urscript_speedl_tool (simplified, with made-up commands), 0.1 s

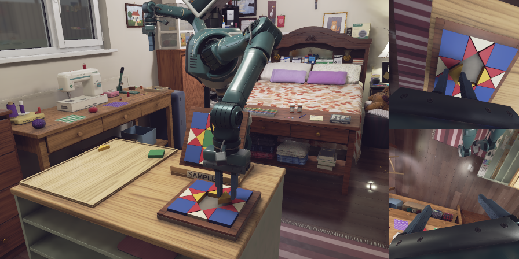R -237 81 1736, 0 100 0, 4 0 -100, 110. L 72 404 701, 0 100 0, -89 0 46, 27. Base. Camera 461, -1 31 95, 100 3 0

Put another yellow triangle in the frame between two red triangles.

right: speedl(in_tool([0.000, 0.000, 0.000, 0.00, 0.00, 0.00]), a=5)
right: rq_move(0)
left: speedl(in_tool([0.000, -0.003, 0.020, 0.00, 0.00, 0.00]), a=5)
left: rq_move(207)
set_base([0.000, 0.000, 0.00])
